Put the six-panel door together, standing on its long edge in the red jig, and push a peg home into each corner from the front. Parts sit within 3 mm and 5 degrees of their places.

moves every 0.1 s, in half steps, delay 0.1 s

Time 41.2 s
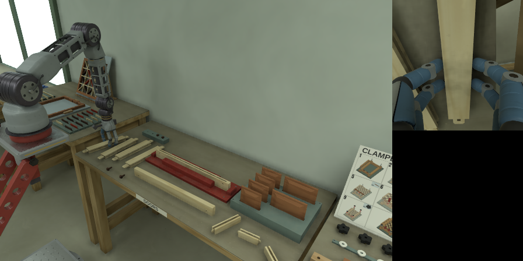C527 R374714630500600500434500575039t518473647i518528647m482528647r482471647e367558616

Rt500500499i500499500m500499500r500505500
Rt500506498i500491498m500491498r500507498
Rt500517494i500476491m500476491r500522492
R500494500t500527489i500463483m500463483r500535484
R502464498502502500500t500529487i500461481m500461480r500538481
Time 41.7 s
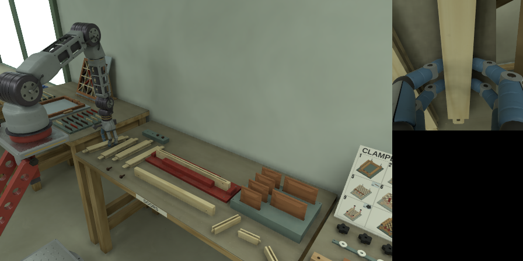C527 R374714630500600500434500575034t518476646i518526646m482525647r482475646e367558616

R508436495504506498500m500462481r500537482
R525434480508518497500t500527488
R542450467513530493500
R555464456519540493500
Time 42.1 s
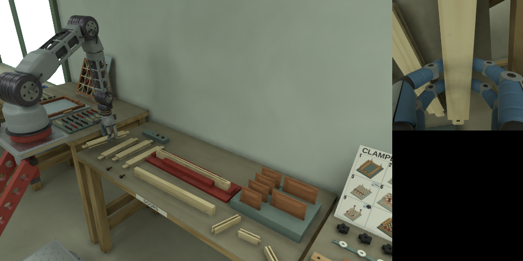C527 R378703627502600504441498581033t519477646i518525646m482525646r482476646e370546609

R562474448524546494500
R568482444528552496500
R568484444528554498500
R568486446530554500500
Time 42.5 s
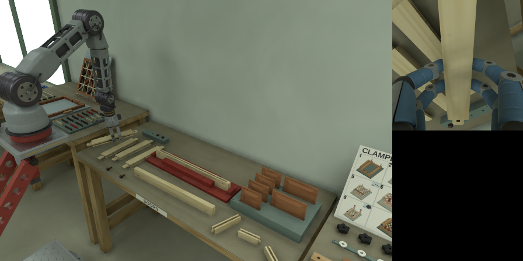C527 R390698618509598518467486593033t519477646i518525646m482525646r482476646e379542601

R566486446530552500500
R564486448530552502500
R562486450532552504500
R562486450532550504500
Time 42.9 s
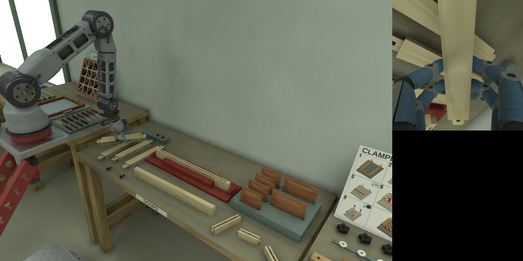C527 R405694606520591535509462592033t519477646i518525646m482525646r482476646e397543585

R562486450534550506500
R562486450534550506500
R562488450536548506500
R561488452538546507500
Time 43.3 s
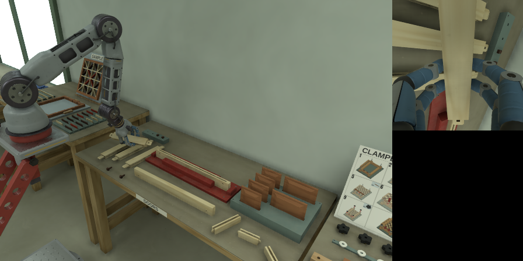C527 R419691596532582547542443571033t519477646i518525646m482525646r482476646e409546570

R562488450540546509500
R564486450540546509500
R564486448542544507500
R566486448544542507500
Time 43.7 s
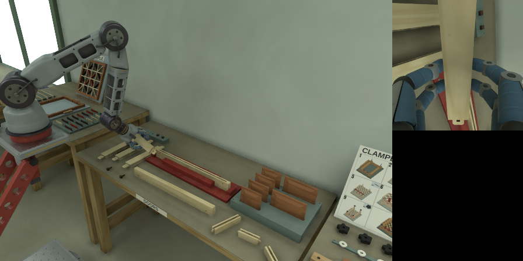C527 R432688586545569556564431534033t519477646i518525646m482525646r482476646e419552553

R566488446545540509500
R570486445546538507500
R572486443548536507500
R576484439552532508500
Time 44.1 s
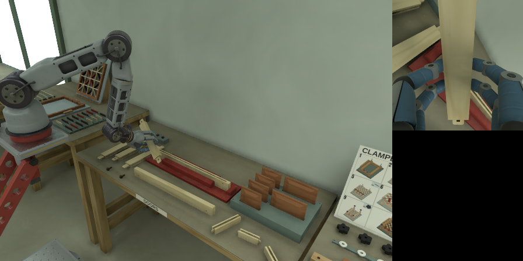C527 R447685574559552562571431491032t519477646i518525646m482525646r482476646e425559535

R580484437554530508500
R585484434554526506500
R587484434552520506500
R589482432550516505500
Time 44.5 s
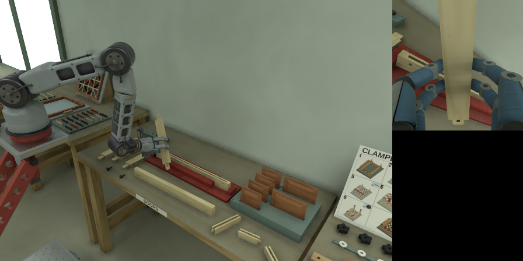C527 R465681561570531565569446452032t519477646i518525646m482525646r482476646e428568518

R589482432548510507500
R589482432544506507500
R589482430540502507500
R591480432536498506500
